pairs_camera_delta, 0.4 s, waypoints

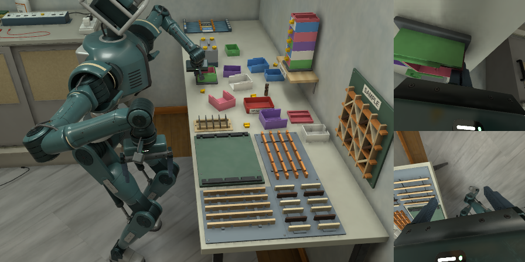R -135 124 1047, 2 81 59, -98 12 -13, 110. L -1 -307 1988, -1 27 96, -100 4 -3, 2. Base. Camera 960, -1 -81 -59

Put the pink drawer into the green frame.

L: position x=+1 y=+3 z=+3 rotation rx=-0.1 ry=+0.0 rz=+0.0 grip=-2 | base forward=+0 left=+0 turn_left=+0.0
